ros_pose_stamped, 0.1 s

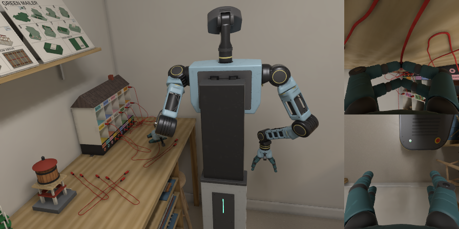R 264 -200 727, 0 0 -100, 0 100 0, 112, tips 19 -66 131, 19 66 131, -19 66 131, -19 -66 131. L 249 472 892, 56 46 -69, -63 77 0, 2, tips 19 8 109, 19 -10 109, -19 -6 108, -19 6 108. Base. Camera -1249 -124 1681, 89 28 -36, 27 -96 -8
right_pose: {position: {x: 0.2644, y: -0.1999, z: 0.7273}, orientation: {x: 0.000, y: -1.000, z: 0.001, w: 0.000}}
right_gripper: {position: 0.1117}
right_thumb: {thumb_x: 0.0186, thumb_y: -0.0659, thumb_z: 0.1311}
right_index: {index_x: 0.0186, index_y: 0.0657, index_z: 0.1312}
right_middle: {middle_x: -0.0186, middle_y: 0.0657, middle_z: 0.1312}
right_ring: {ring_x: -0.0186, ring_y: -0.0657, ring_z: 0.1312}
left_pose: {position: {x: 0.2493, y: 0.4717, z: 0.8918}, orientation: {x: -0.309, y: 0.867, z: 0.133, w: 0.369}}
left_gripper: {position: 0.0020}
left_thumb: {thumb_x: 0.0185, thumb_y: 0.0083, thumb_z: 0.1088}
left_index: {index_x: 0.0186, index_y: -0.0099, index_z: 0.1088}
left_middle: {middle_x: -0.0186, middle_y: -0.0063, middle_z: 0.1077}
left_ring: {ring_x: -0.0186, ring_y: 0.0059, ring_z: 0.1080}
base: {forward: 0.0000, left: 0.0000, turn_left: 0.000}

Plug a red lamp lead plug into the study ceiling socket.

right_pose: {position: {x: 0.2644, y: -0.2000, z: 0.7273}, orientation: {x: 0.000, y: -1.000, z: 0.001, w: 0.001}}
left_pose: {position: {x: 0.2634, y: 0.4875, z: 0.9189}, orientation: {x: -0.345, y: 0.853, z: 0.149, w: 0.363}}
left_gripper: {position: 0.0000}
left_thumb: {thumb_x: 0.0185, thumb_y: 0.0013, thumb_z: 0.1038}
left_index: {index_x: 0.0186, index_y: 0.0011, index_z: 0.1008}
left_middle: {middle_x: -0.0186, middle_y: 0.0016, middle_z: 0.1017}
left_ring: {ring_x: -0.0186, ring_y: -0.0026, ring_z: 0.1010}
base: {forward: 0.0000, left: 0.0002, turn_left: 0.000}
